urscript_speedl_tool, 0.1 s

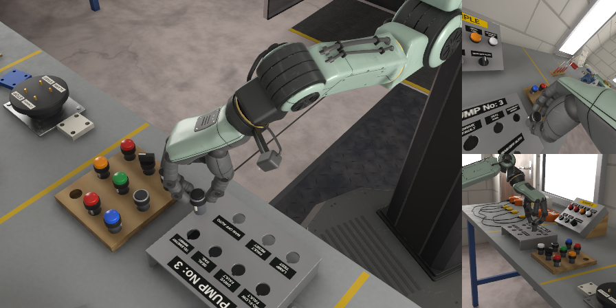R -53 605 504, -2 100 -1, -98 -2 18, 22, tips 20 36 148, 30 77 150, 8 76 149, -14 50 71. Camera 723, 0 72 70, 100 0 0

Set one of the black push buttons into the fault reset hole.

speedl(in_tool([0.007, -0.263, 0.001, 0.03, 0.02, 0.82]), a=5)
rq_move(240)
set_thumb([0.000, 0.000, 0.000])
set_index([0.000, 0.000, 0.000])
set_middle([0.000, 0.000, 0.000])
set_ring([0.000, 0.000, 0.000])
